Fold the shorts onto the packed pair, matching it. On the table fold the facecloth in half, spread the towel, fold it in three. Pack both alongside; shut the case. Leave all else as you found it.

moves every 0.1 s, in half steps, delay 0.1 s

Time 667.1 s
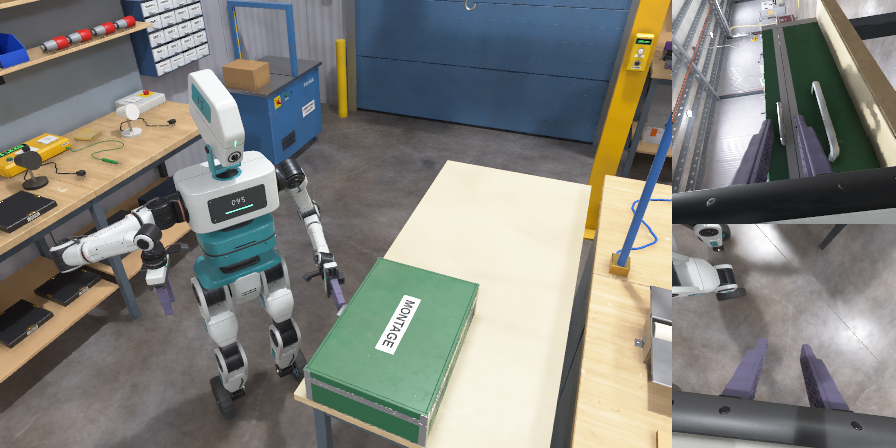C535 R356768529500600500516500401045e286725543 L488804559523501403500600501030e455794696

L492500527
L492498527500500500520
L492494534
L491488541
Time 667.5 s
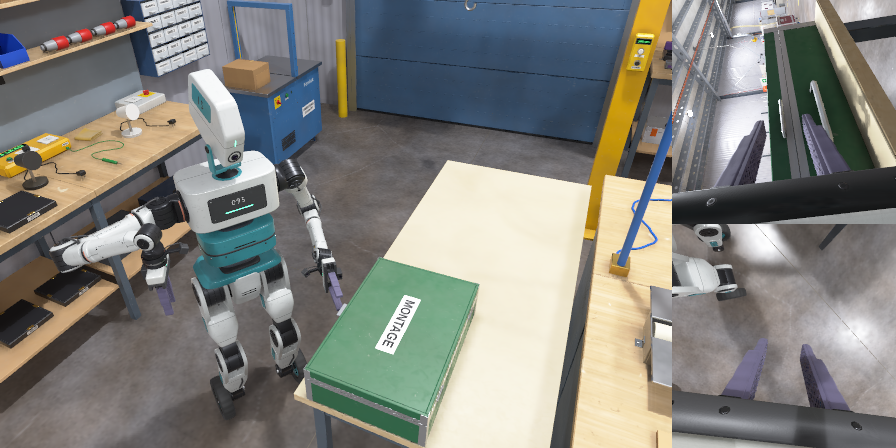C535 R356768529500600500516500401045e286725543 L486804565523501403500600501050e454791702

L490486543
L488486544
L490484543e509460542
L489484541e510460539
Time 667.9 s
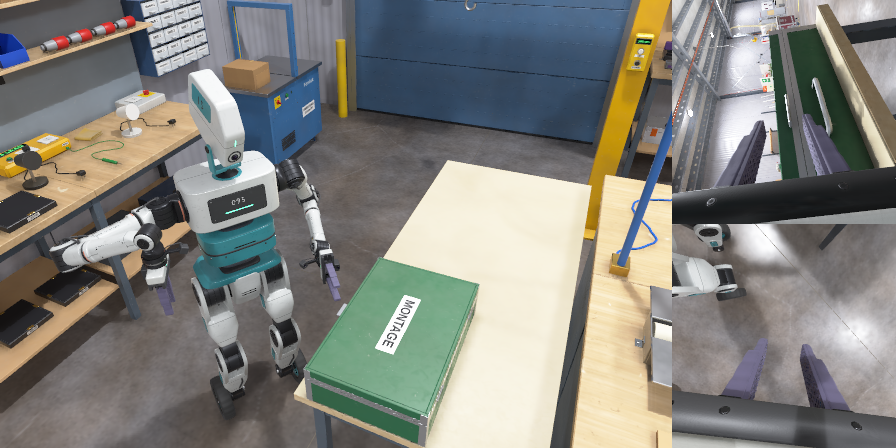C535 R356768529500600500516500401045e286725543 L483801575523501403499600501050e454784711

L490480534e503464533
L494474528e496470528
L495470526e495470524
L493470525e493470525
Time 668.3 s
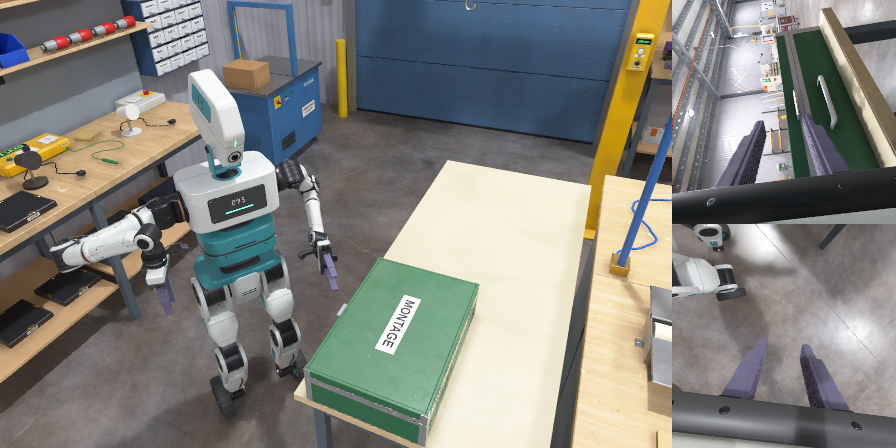C535 R356768529500600500516500401045e286725543 L482796582523501403500600501050e454776719

L493470525e495468524
L494474522e496470521
L497484514e498482512
Le500494504
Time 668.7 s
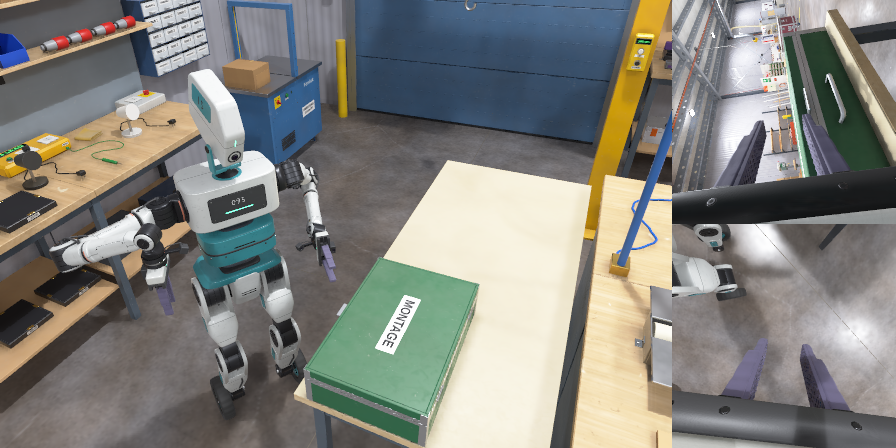C535 R356768529500600500516500401045e286725543 L480790587523501403500600501050e453769724

hold
hold
hold
hold
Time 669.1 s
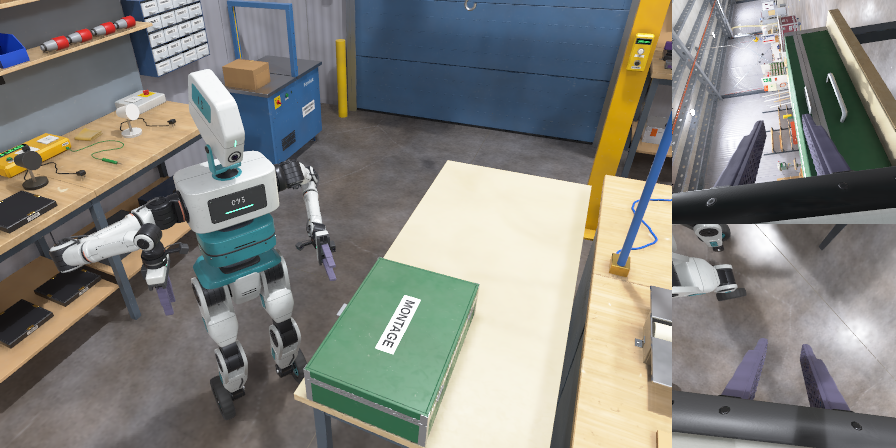C535 R356768529500600500516500401045e286725543 L480790587523501403500600501050e453768724

hold
hold
hold
hold
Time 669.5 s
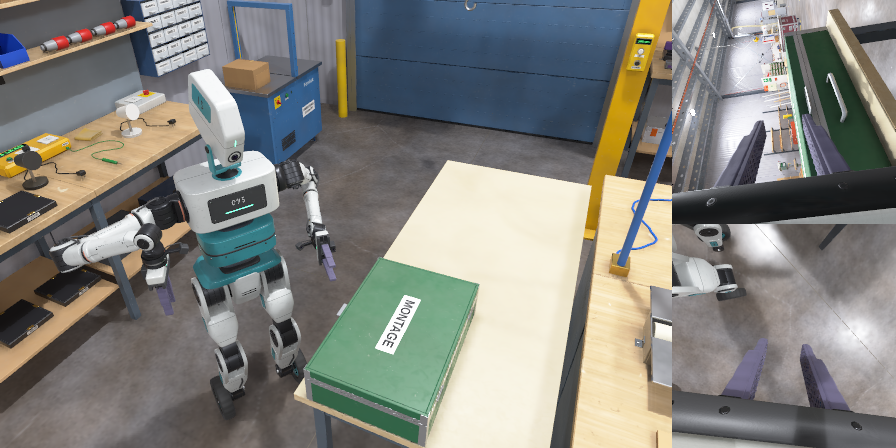C535 R356768529500600500516500401045e286725543 L480790587523501403500600501050e453768724

done
